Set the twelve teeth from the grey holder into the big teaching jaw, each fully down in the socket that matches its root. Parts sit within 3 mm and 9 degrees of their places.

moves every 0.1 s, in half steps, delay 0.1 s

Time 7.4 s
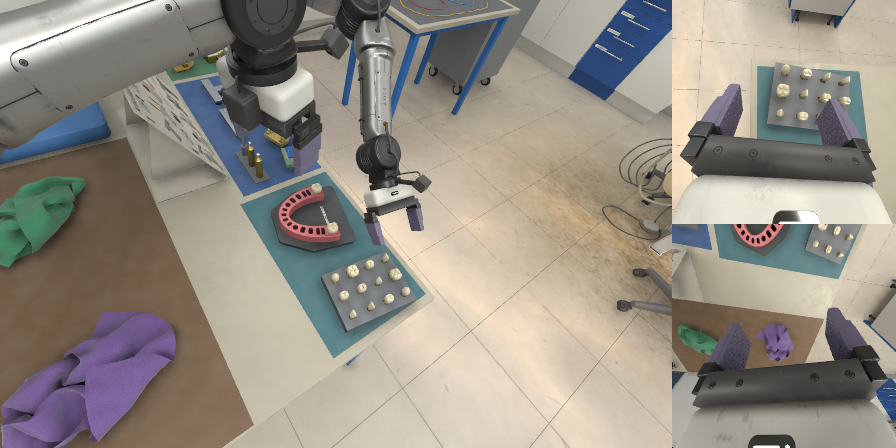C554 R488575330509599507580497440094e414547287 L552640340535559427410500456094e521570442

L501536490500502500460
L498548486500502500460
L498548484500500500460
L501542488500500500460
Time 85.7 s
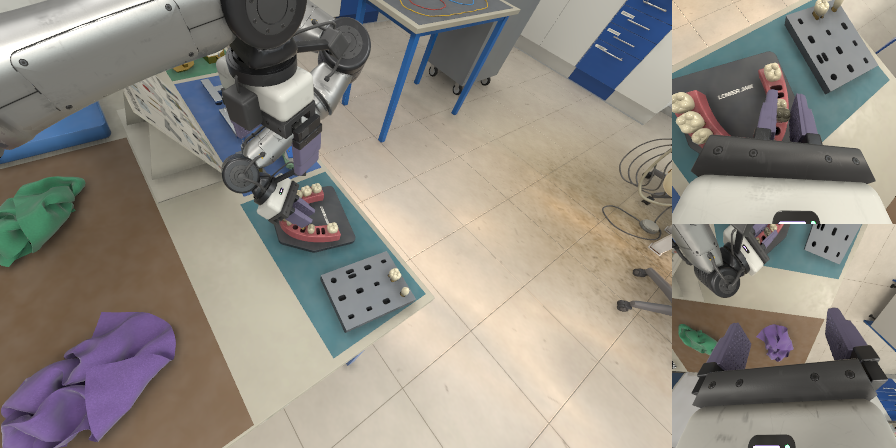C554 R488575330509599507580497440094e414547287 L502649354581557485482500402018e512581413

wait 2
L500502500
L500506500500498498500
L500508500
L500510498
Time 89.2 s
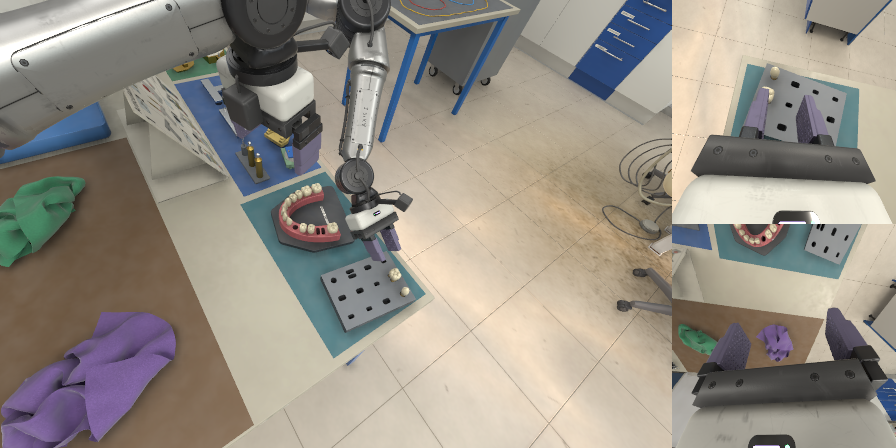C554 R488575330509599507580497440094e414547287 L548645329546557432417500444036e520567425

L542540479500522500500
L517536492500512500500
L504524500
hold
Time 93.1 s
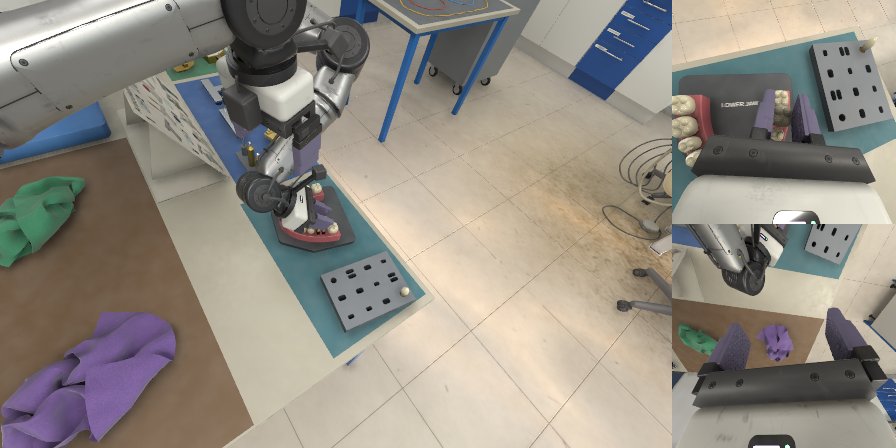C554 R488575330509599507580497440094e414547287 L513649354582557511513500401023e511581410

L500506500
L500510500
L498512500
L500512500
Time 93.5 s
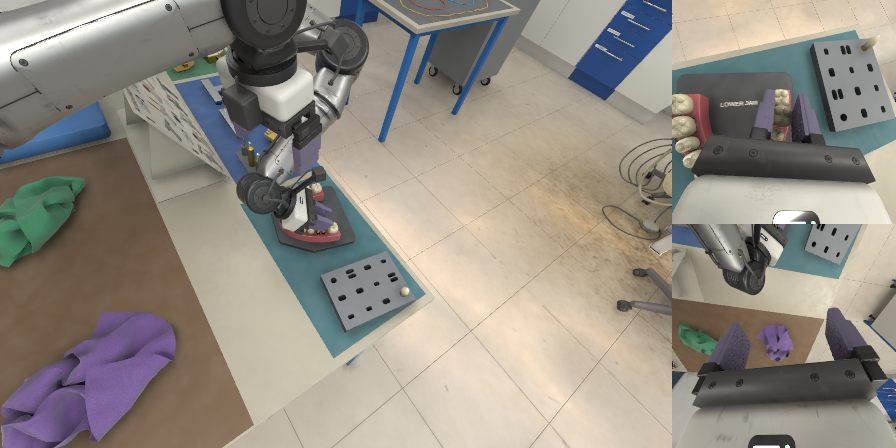C554 R488575330509599507580497440094e414547287 L513650354582557511513500401023e511582409

L500512500
L500512500498500500500
L498512500
L498512500
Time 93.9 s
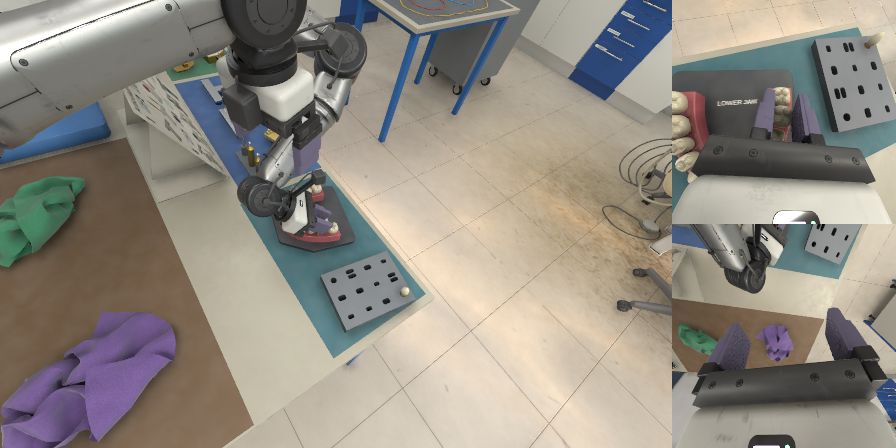C554 R488575330509599507580497440094e414547287 L513653355582557511514499401023e510583409

L498512500
L498512500
L498512500
L498512500500500500513
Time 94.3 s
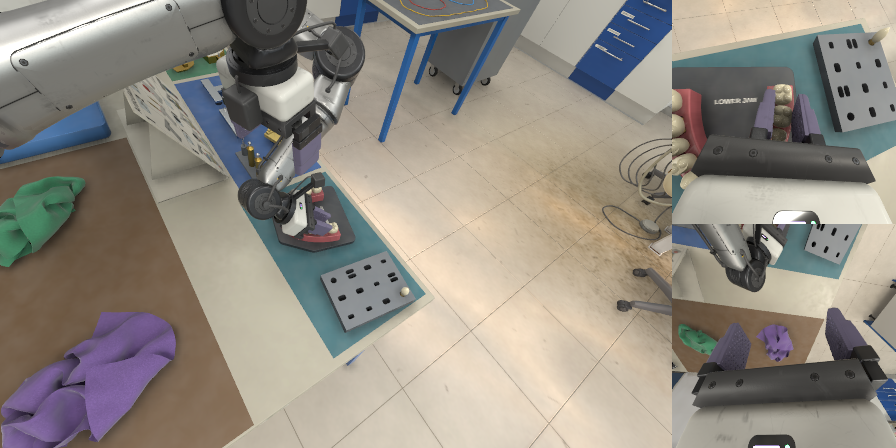C554 R488575330509599507580497440094e414547287 L513655355582557511513499401023e510585409

hold
hold
hold
hold
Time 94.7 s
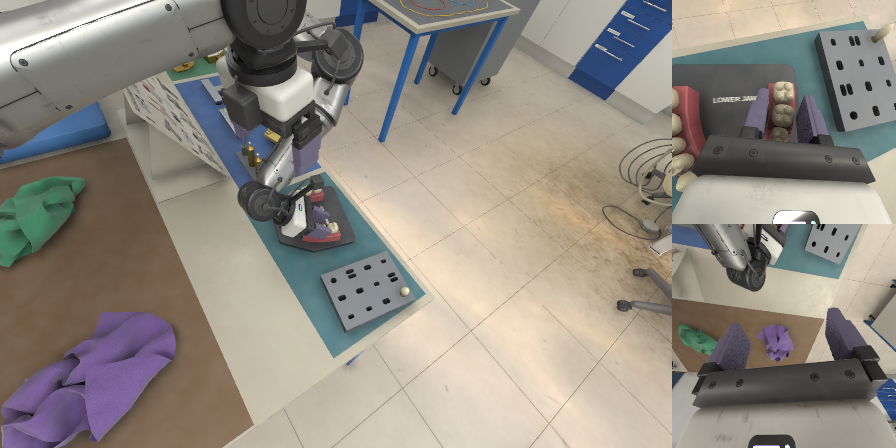C554 R488575330509599507580497440094e414547287 L512656355582557511513499401036e509585409

hold
L500476500
L505454495502502500500
L533444474502518500500
L563448452500536500500
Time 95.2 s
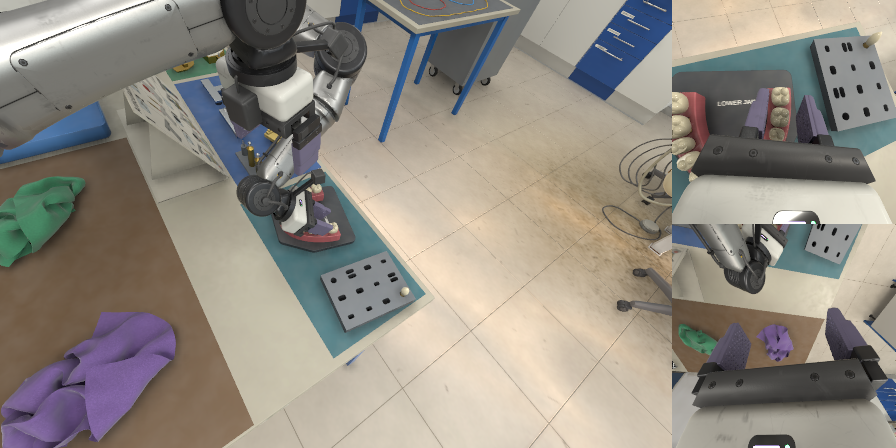C554 R488575330509599507580497440094e414547287 L515649352582557507508500400036e512580410

L581466436500552500500e526436519
L586486429500562500492e521450520
L584498429500566500500e517464522
L582500432498568500500e515470526
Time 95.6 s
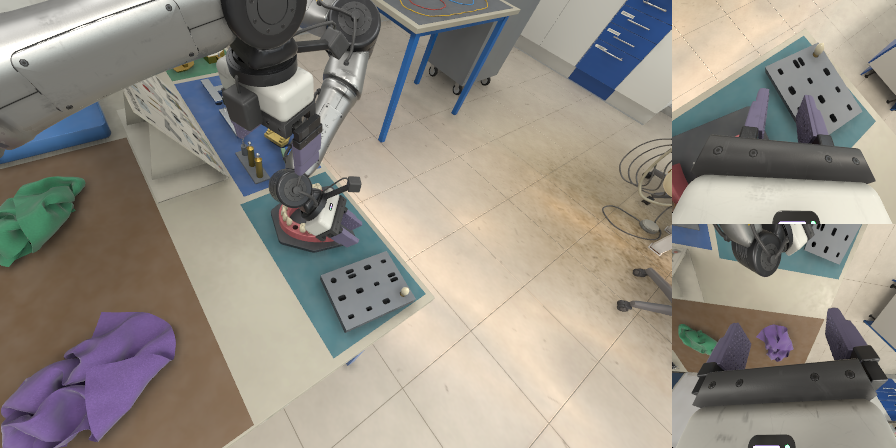C554 R488575330509599507580497440094e414546287 L532645339578557474468500405034e516570414

L580498432498568500500
L578500432500568502500
L580502430500568502500
L580506432498564500500
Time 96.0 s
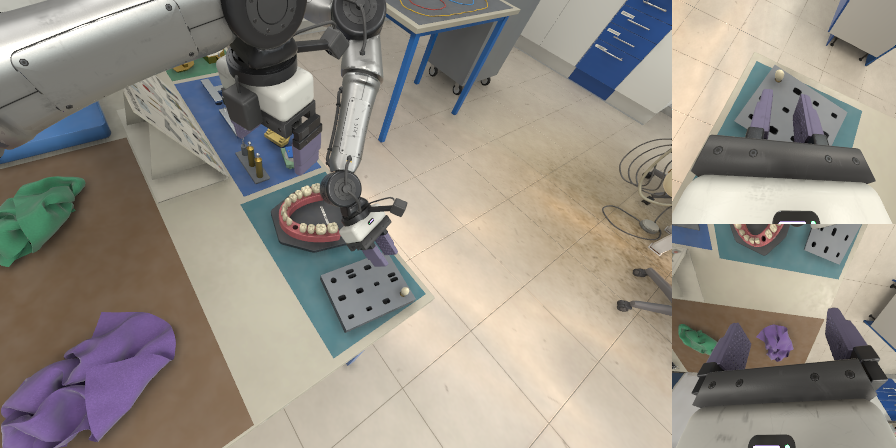C554 R488575330509599507580497440094e414547287 L549645324557557441428500431028e517567415

L570520443498554500500
L551534458500540500500
L527538477500524500500
L511532491500512500500
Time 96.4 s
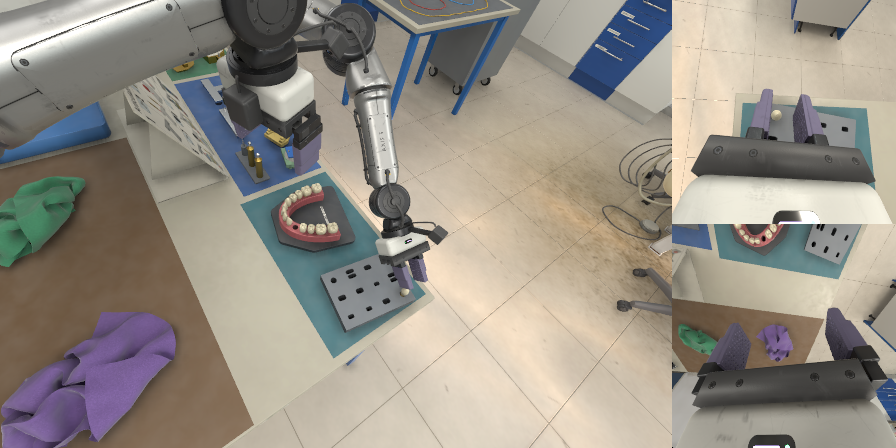C554 R488575330509599506580497440094e414547287 L561650315537557426410500455028e512577409

L504520500
hold
L500502498
hold
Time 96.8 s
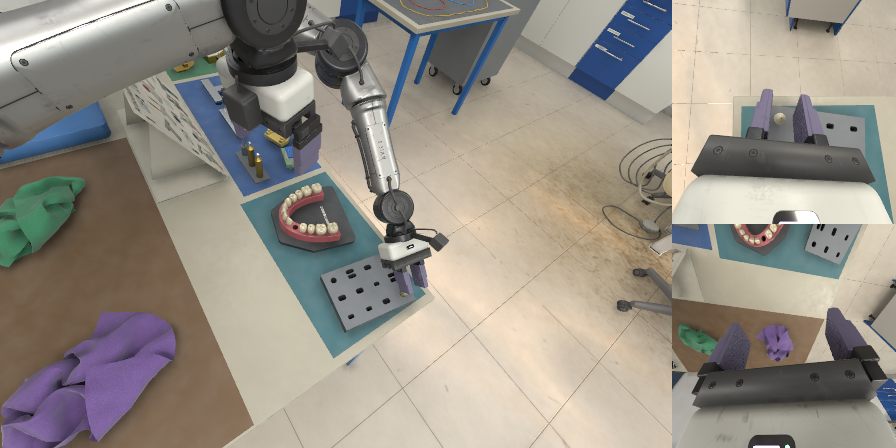C554 R488575330509599507580497440094e414547287 L561652315535557426410500457028e511581408

hold
hold
L500514502
L498526502500502500500
L498534500
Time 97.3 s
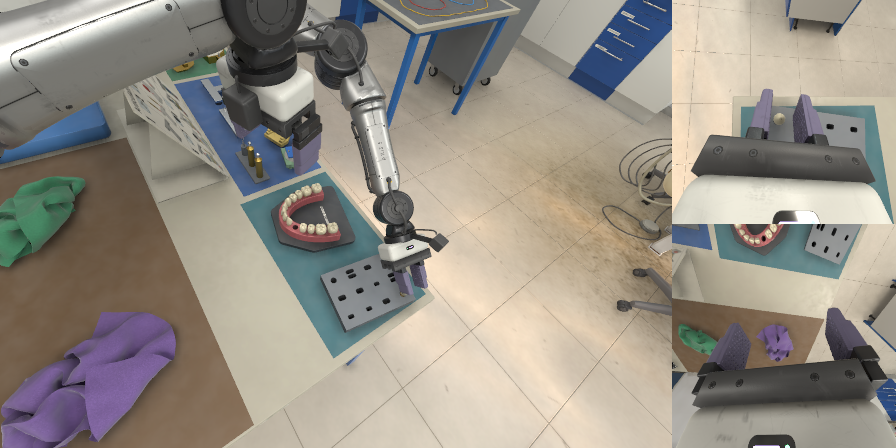C554 R488575330509599507580497440094e414547287 L561654315535557426410500457028e509584407

L498532500500500500472
L500522500
L500512500
hold
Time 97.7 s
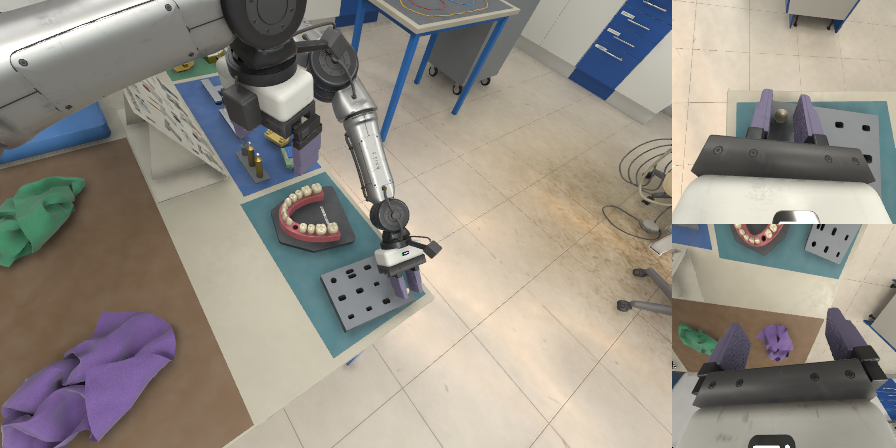C554 R488575330509599507580497440094e414547287 L561660315535557426409500458028e506589406

L502502500
hold
L500500500
hold
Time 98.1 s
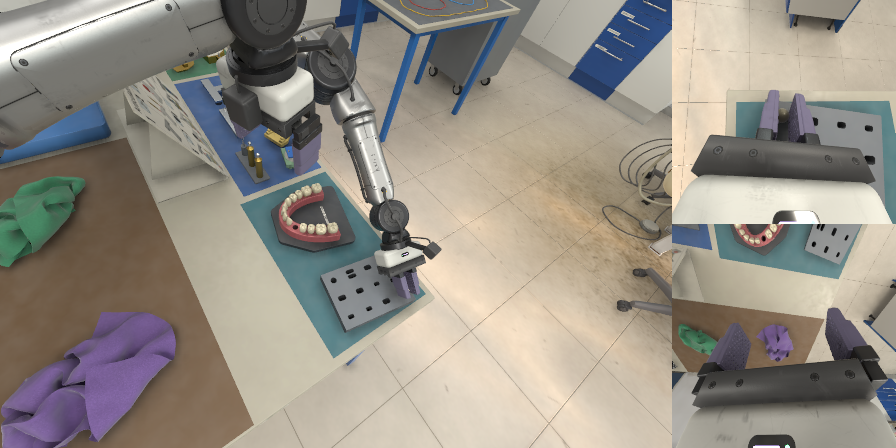C554 R488575330509599507580497440094e414547287 L561660315535557426410500457015e506589406

hold
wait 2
L500474500
L498446500
L493416505500494500500
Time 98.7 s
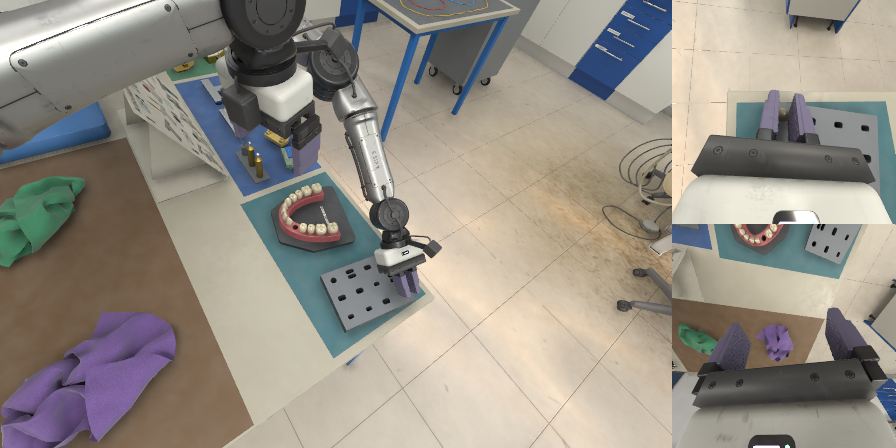C554 R487575330509599507580497440094e414547287 L561657315535557426410500457015e507588406

L478404515500488502500
L450422534500480502500
L422452552500474502500e532428551
L401482562500470502500e523474558
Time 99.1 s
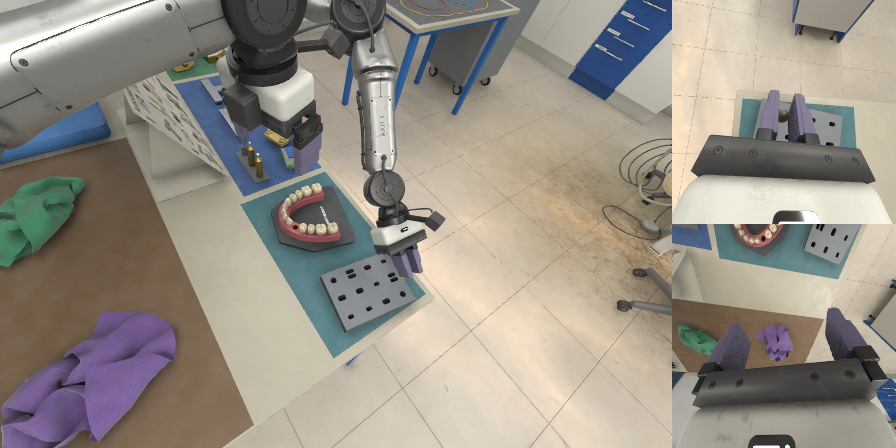C554 R488575330509599507580497440094e414547287 L554640319543556430415500448015e517565413

L391494565502466500500e514500547
L389500566502462500500e505512526
L389502566500460500500e501516512
L387502568500460500500e495526495
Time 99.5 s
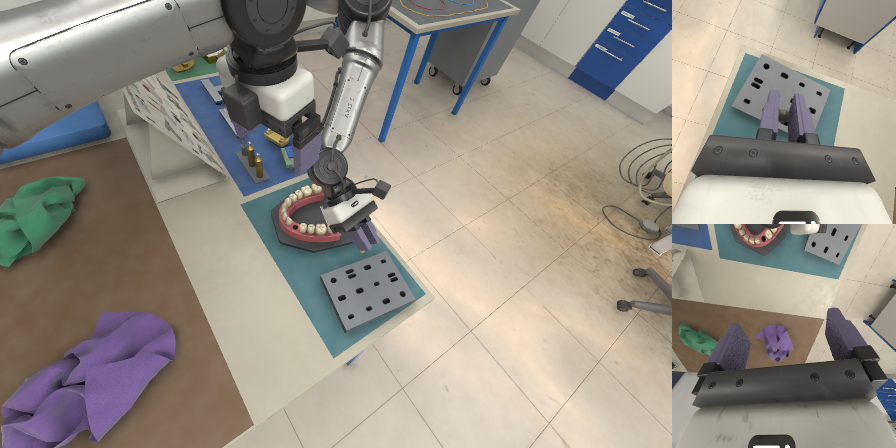C554 R488575330509599507580497440094e414547287 L529638335561557445433500426015e520563423

L388504570500460500500e492530485
L389504568500464500500
L391508565502468500500
L410526555502474500500
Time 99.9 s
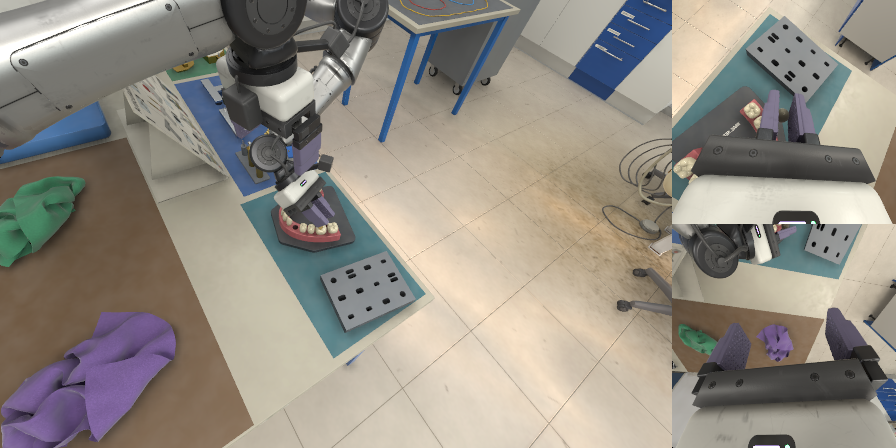C554 R488575330509599507580497440094e414547287 L508638347572557460452499412015e519568421

L436546538500482500500
L466552518500490500500
L487544506
L498526500
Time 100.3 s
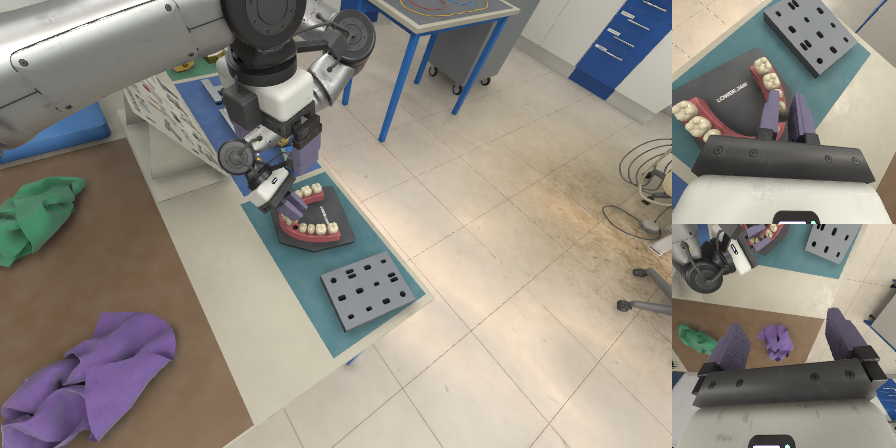C554 R488575330509599507580497440094e414547287 L497647354576557469462500407015e514581417

L500510500
L500502500
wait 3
L500504500
L500508500
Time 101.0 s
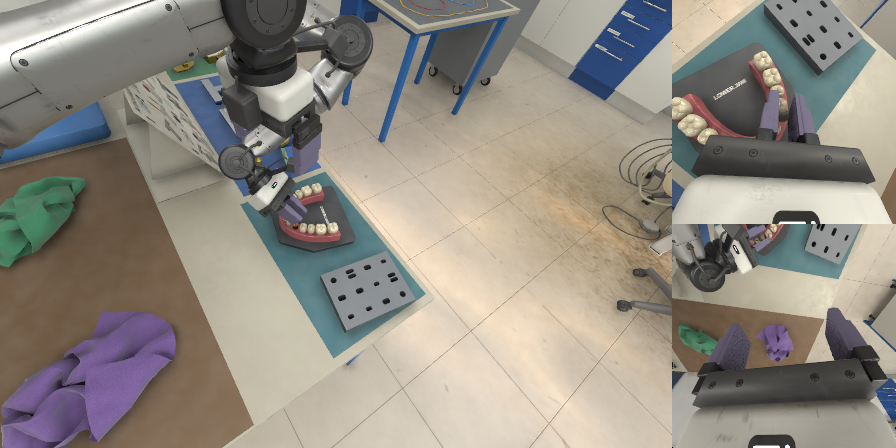C554 R488575330509599507580497440094e414547287 L497649354576557469462500408015e514582417

L500512500
L500512500
L500512500
L500512500
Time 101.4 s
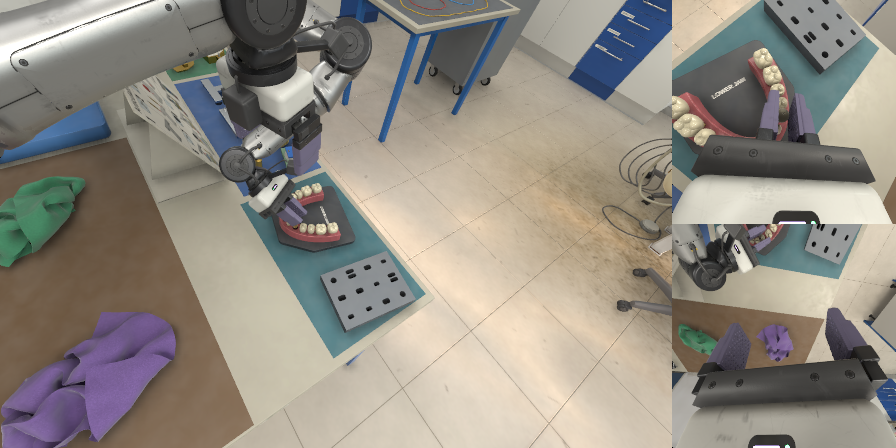C554 R488575330509599507580497440094e414547287 L497651354576557469462500408015e513583417

L500512500
L500512500
L500512500
L500512500
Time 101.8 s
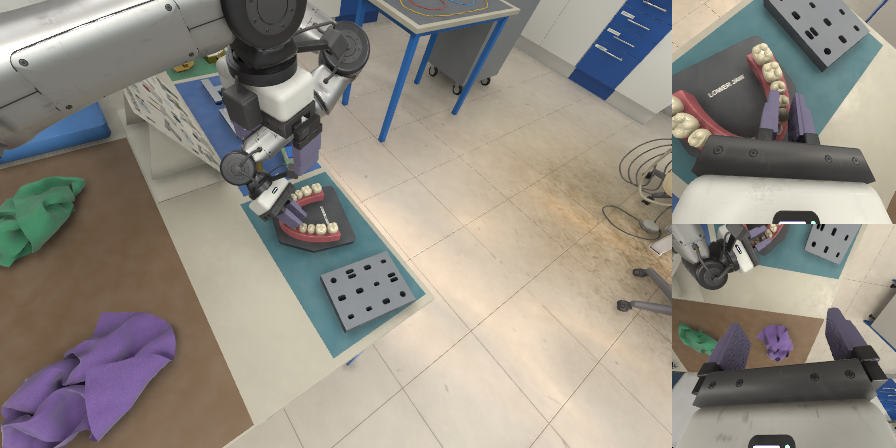C554 R488575330509599507580497440094e414547287 L497654354576557469462500408015e512585416

L500512500
L500512500
L500510500500500500513
L500506500
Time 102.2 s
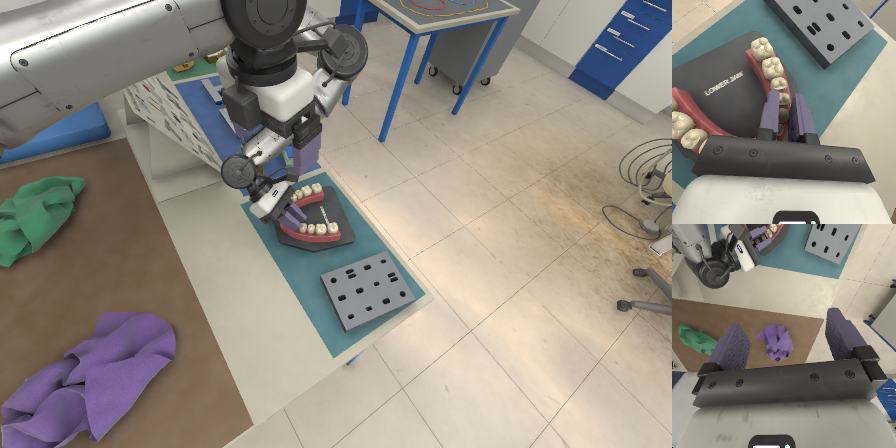C554 R488575330509599507580497440094e414547287 L497656354576557469462500408015e512586416

Le499498494
hold
hold
hold
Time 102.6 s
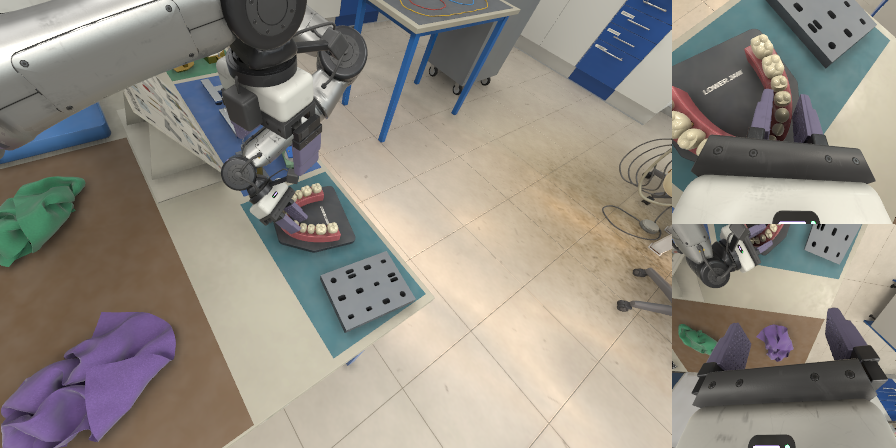C554 R488575330509599507580497440094e414547287 L497657354576557469462500408028e512586415

hold
hold
L500478500
L500452500
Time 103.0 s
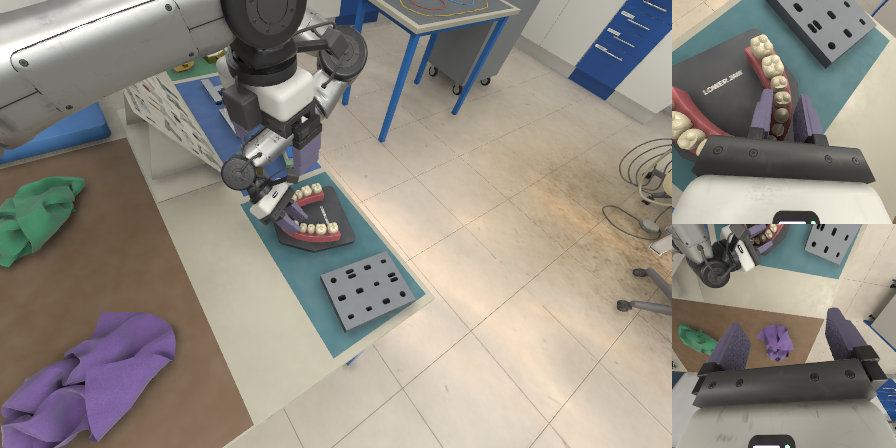C554 R488575330509599507580497440094e414547287 L497655354576557469462500408028e512585416

L500424500
L500408502500498500540
L495398509500498500540e519442510
L488404516500500500540e517444510
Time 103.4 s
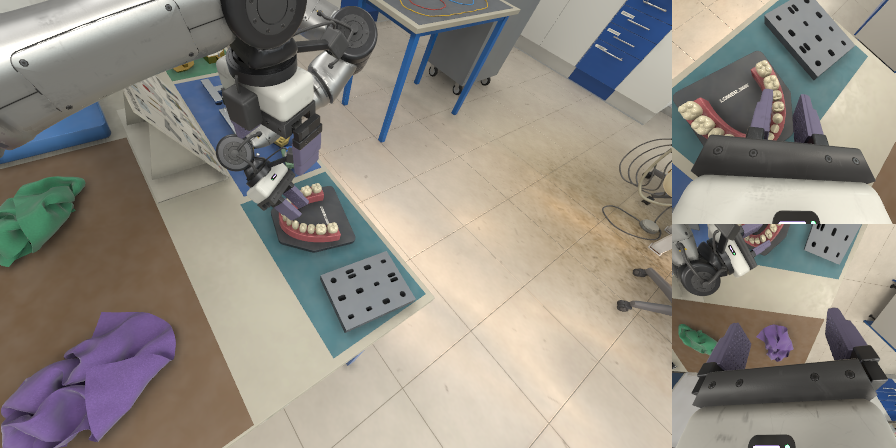C554 R488575330509599507580497440094e414547287 L496637355576557469463500407028e516575418

L478430531500500498540e511466511
L469460544500500498540e508488513
L471484542500500500540e501500508
L479496529500500500540
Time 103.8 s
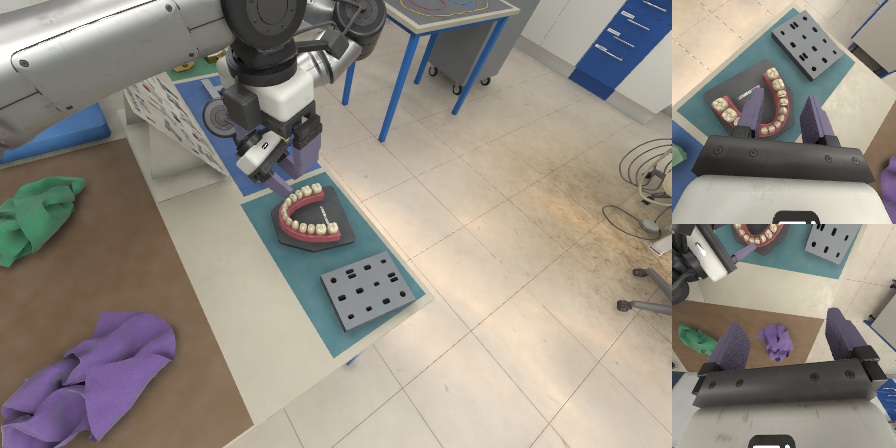C554 R488575330509599507580497440094e414547287 L491627363576557469462500408056e518570420

L492500513500500500538
hold
hold
hold
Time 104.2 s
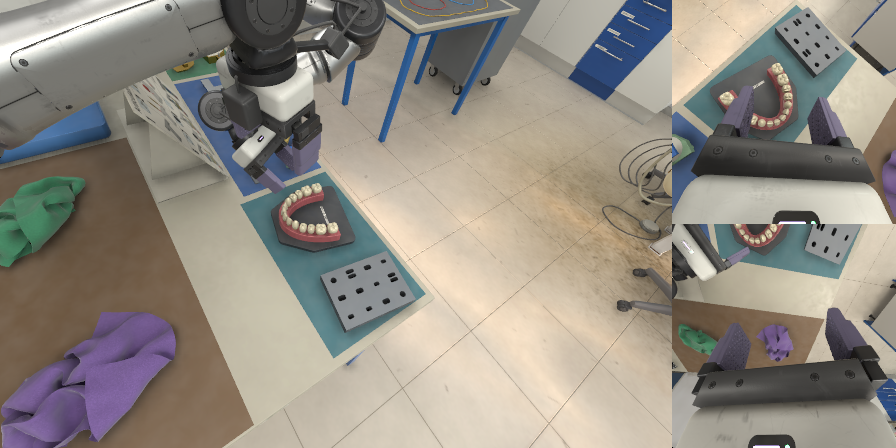C554 R488575330509599507580497440094e414547287 L489627364576557468462500408068e518571421

hold
hold
hold
hold
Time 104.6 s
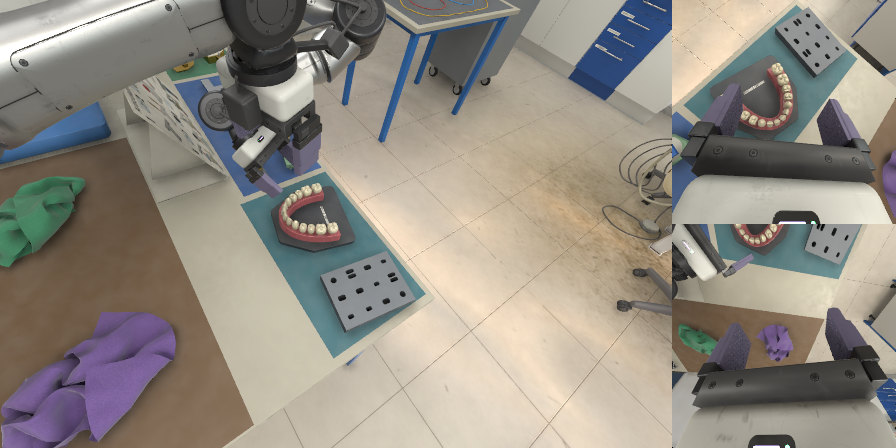C554 R488575330509599507580497440094e414547287 L489627364576557469462500408094e518571421

hold
hold
hold
hold
